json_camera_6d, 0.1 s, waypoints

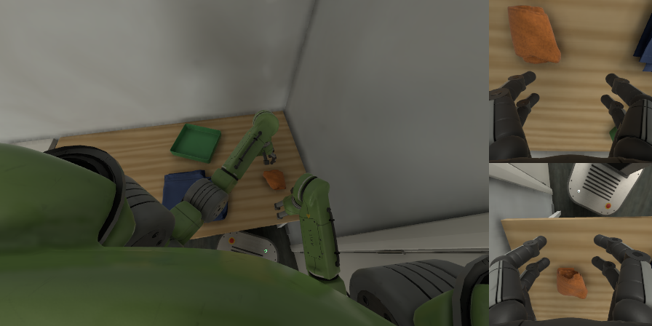R 184 193 662, 1 47 88, -99 16 -7, 66, tips 19 -41 147, 18 41 147, -18 41 147, -18 -41 146. L 69 -11 768, -1 48 88, -99 14 -8, 99, tips 18 58 147, 18 -57 147, -18 -57 147, -18 57 147. Base. Camera 795, 0 -48 -88
{"right": {"position": [0.184, 0.193, 0.662], "rotation": [0.169, 0.867, -0.470, -0.986, 0.156, -0.067], "gripper": 0.066, "thumb": [0.019, -0.041, 0.147], "index": [0.018, 0.041, 0.147], "middle": [-0.018, 0.041, 0.147], "ring": [-0.018, -0.041, 0.146]}, "left": {"position": [0.069, -0.011, 0.768], "rotation": [0.162, 0.866, -0.473, -0.987, 0.140, -0.082], "gripper": 0.099, "thumb": [0.018, 0.058, 0.147], "index": [0.018, -0.057, 0.147], "middle": [-0.018, -0.057, 0.147], "ring": [-0.018, 0.057, 0.147]}, "base": [0.000, 0.000, 0.000]}

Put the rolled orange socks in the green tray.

{"right": {"position": [0.189, 0.206, 0.655], "rotation": [0.161, 0.864, -0.476, -0.987, 0.144, -0.071], "gripper": 0.067, "thumb": [0.019, -0.043, 0.146], "index": [0.018, 0.042, 0.146], "middle": [-0.018, 0.041, 0.147], "ring": [-0.018, -0.041, 0.147]}, "left": {"position": [0.099, 0.011, 0.767], "rotation": [0.162, 0.866, -0.472, -0.987, 0.144, -0.074], "gripper": 0.099, "thumb": [0.018, 0.058, 0.147], "index": [0.018, -0.058, 0.146], "middle": [-0.018, -0.057, 0.147], "ring": [-0.018, 0.058, 0.147]}, "base": [0.000, 0.001, 0.000]}
